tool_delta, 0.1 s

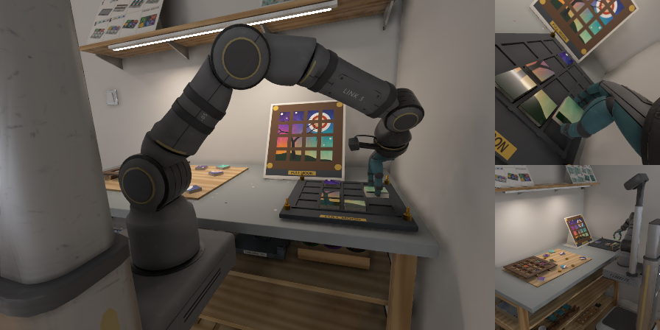R 303 205 576, 0 100 1, 31 0 95, 43, tips 13 11 104, 18 67 105, 3 68 105. Base. Camera 273, -1 22 98, 100 6 0

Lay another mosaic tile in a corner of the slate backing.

R483487510500499505485t501512498i500492499m500496499
